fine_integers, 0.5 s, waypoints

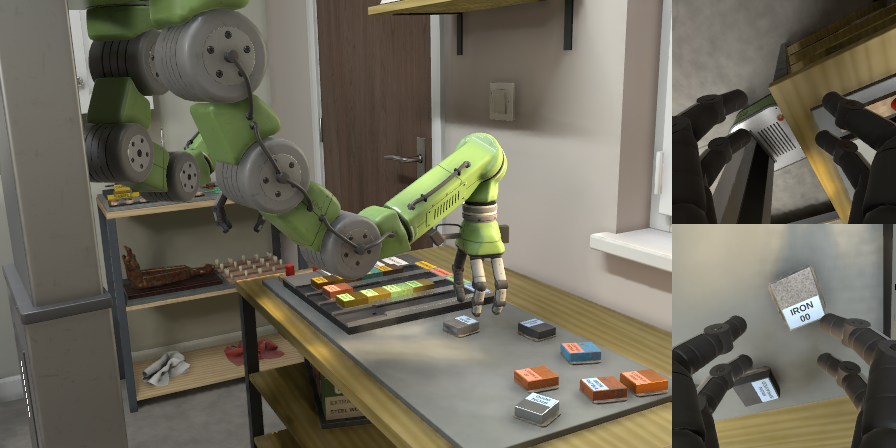R 558 -158 73, -1 1 -100, 33 94 1, 57, tips 19 -37 147, 18 36 147, -18 37 146, -18 -36 146. L 358 444 132, 0 0 -100, 84 -54 0, 58, tips 18 38 147, 18 -37 147, -18 -37 147, -18 36 147. Base. Camera -228 -1062 498, 47 85 -23, 87 -49 -4
55831,-15785,7311,-5262,-30896,-131,5721,1850,-3688,14655,1842,3633,14673,-1842,3700,14622,-1842,-3644,14624,35839,44410,13228,-27561,-15076,-1,5838,1842,3763,14698,1842,-3675,14655,-1842,-3675,14655,-1842,3637,14671,0,0,0

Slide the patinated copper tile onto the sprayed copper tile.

60345,-29385,7342,-6831,-30633,-77,5773,1850,-3657,14657,1842,3667,14676,-1842,3801,14624,-1842,-3677,14627,35842,44371,13241,-27547,-15067,4,5849,1842,3746,14698,1842,-3651,14690,-1842,-3651,14690,-1842,3656,14689,-3,-2,-1
